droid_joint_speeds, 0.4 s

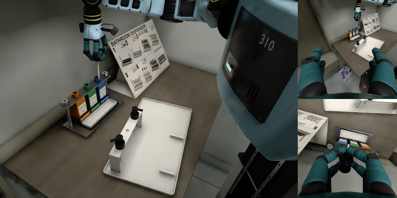R joints 45 66 -36 96 75 -102 -51, 467 -402 1132, 0 1 -100, 32 95 1, 1, tips 19 -10 129, 19 7 128, -19 10 130, -19 -14 130. L joints -28 33 51 130 -63 91 -150, 326 283 1238, 37 -85 -37, -92 -37 -8, 112, tips 19 66 131, 19 -66 131, -19 -66 131, -19 66 131. Torso joints 881. Base. Camera 337 321 1506, -9 -77 -63, -100 7 5

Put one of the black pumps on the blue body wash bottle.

[0.01, -0.06, 0.00, -0.23, -0.09, 0.05, 0.13, 1.00, 0.000, 0.000, 0.000, 0.000, 0.000, 0.000, 0.000, 0.000, 0.000, 0.000, 0.000, 0.000, 0.00, 0.00, 0.01, 0.00, 0.00, 0.00, 0.00, 0.00, 0.000, 0.000, 0.000, 0.000, 0.000, 0.000, 0.000, 0.000, 0.000, 0.000, 0.000, 0.000, 0.000, 0.000, 0.000, 0.000]
